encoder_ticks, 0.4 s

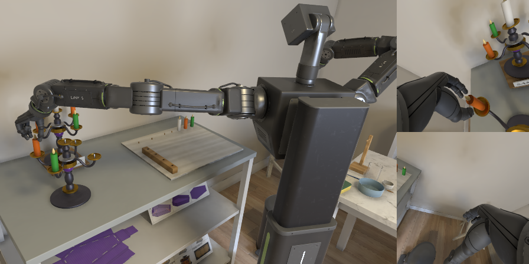R joints -10 128 15 118 99 -46 46, 483 -300 1183, 0 0 -100, 100 0 0, 81, tips 13 -10 103, 18 89 104, 3 90 105, -11 90 102, -24 88 86. L joints 62 106 -79 44 109 -46 -3, 199 863 1063, 2 1 -100, -50 -87 -2, 28, tips 12 -19 105, 20 -60 106, 5 -60 106, -8 -33 54, -18 -33 50. Torso joints 768. Base. Camera -803 594 1543, 87 -25 -42, -24 -97 9
1940,3506,2224,3395,3172,1521,2569,81,13,-10,103,18,89,104,3,90,105,-11,90,102,-24,88,86,2756,3251,1146,2547,3292,1521,2016,28,12,-19,105,20,-60,106,5,-60,106,-8,-33,54,-18,-33,50,768,0,0,2048

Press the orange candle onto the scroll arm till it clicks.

1937,3507,2225,3394,3172,1521,2570,81,13,-10,103,18,89,104,3,90,105,-11,90,102,-24,88,86,2828,3311,981,2622,3359,1597,1977,28,12,-19,105,20,-60,106,5,-60,106,-8,-34,55,-17,-33,50,768,0,0,2048
